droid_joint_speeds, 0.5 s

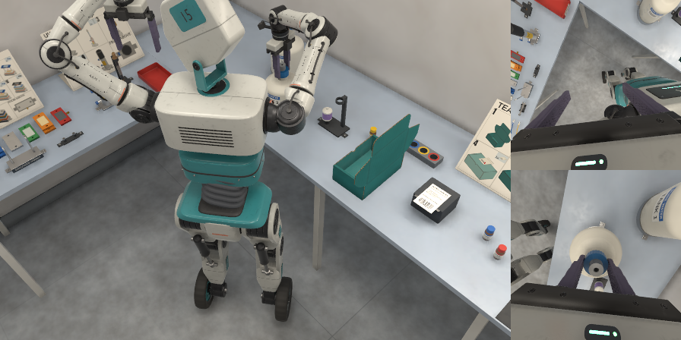R joints 117 15 -128 70 -54 73 160, 556 -128 227, 0 -1 -100, 88 -47 0, 53. L joints 16 136 33 103 -27 115 -144, 222 299 548, 0 0 -100, 0 -100 0, 128. Torso joints 392. Base. Camera -1013 -419 1413, 64 19 -75, 19 -98 -8

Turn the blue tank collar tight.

[0.00, 0.00, 0.00, 0.01, 0.00, 0.00, 0.00, 0.48, 0.01, 0.00, 0.00, 0.00, 0.00, 0.00, 0.00, 0.00, 0.000, 0.000, 0.000, 0.000]
